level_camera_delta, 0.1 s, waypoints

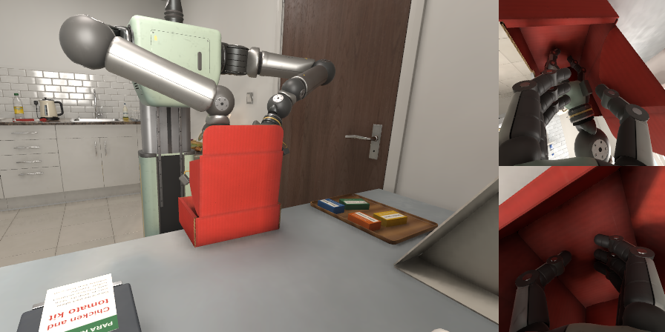R -76 307 655, 0 100 0, -8 0 100, 32, tips 0 -24 143, 23 26 145, 0 25 145, -23 25 145. L 13 170 713, -35 72 -61, 54 -38 -76, 36, tips 0 30 146, 23 -24 146, 0 -24 146, -23 -24 146. Base. Camera 1146, 1 22 97, 100 -3 0

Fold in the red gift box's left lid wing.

R498510500500500500505t500496502i500501501m500501501r500503501 L494497536513505504499t500499500i500500500m500500500r500500500 B500500500
